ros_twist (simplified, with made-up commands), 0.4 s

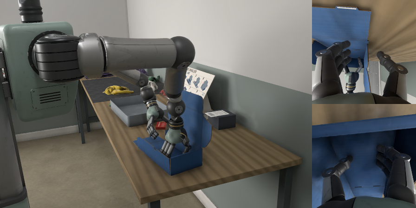R 533 -36 841, -1 0 -100, -100 5 1, 58, tips 0 -38 145, 23 38 147, 0 38 147, -23 38 147. L 608 204 864, -4 -66 -75, 100 -6 0, 66, tips 0 42 145, 23 -41 146, 0 -41 147, -23 -41 147. Base. Camera -84 -971 1425, 47 83 -29, 86 -50 -5

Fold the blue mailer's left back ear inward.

right_twist: {linear: {x: -0.001, y: 0.000, z: 0.000}, angular: {x: 0.00, y: 0.00, z: 0.00}}
right_gripper: {position: 0.061}
right_thumb: {thumb_x: 0.000, thumb_y: -0.003, thumb_z: 0.000}
right_index: {index_x: 0.000, index_y: 0.000, index_z: 0.000}
right_middle: {middle_x: 0.000, middle_y: 0.000, middle_z: 0.000}
right_ring: {ring_x: 0.000, ring_y: 0.000, ring_z: 0.000}
left_twist: {linear: {x: -0.138, y: -0.080, z: -0.006}, angular: {x: -0.01, y: 0.01, z: -0.01}}
left_gripper: {position: 0.066}
left_thumb: {thumb_x: 0.000, thumb_y: 0.000, thumb_z: 0.000}
left_index: {index_x: 0.000, index_y: 0.000, index_z: 0.000}
left_middle: {middle_x: 0.000, middle_y: 0.000, middle_z: 0.000}
left_ring: {ring_x: 0.000, ring_y: 0.000, ring_z: 0.000}
cmd_vel: {linear: {x: 0.000, y: 0.000}, angular: {z: 0.000}}
